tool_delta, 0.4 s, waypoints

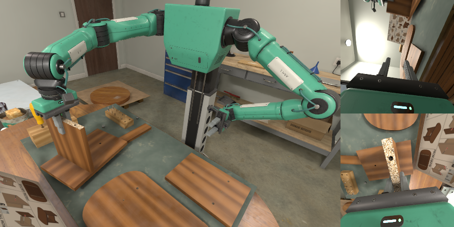R -326 372 473, 0 100 1, -46 1 -89, 16. L 210 468 638, -66 0 -75, -1 100 1, 40. Base. Camera 772, 3 53 85, 100 -6 0

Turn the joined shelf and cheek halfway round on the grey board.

R474492497501499556484 L500500499500500500500 B500500500
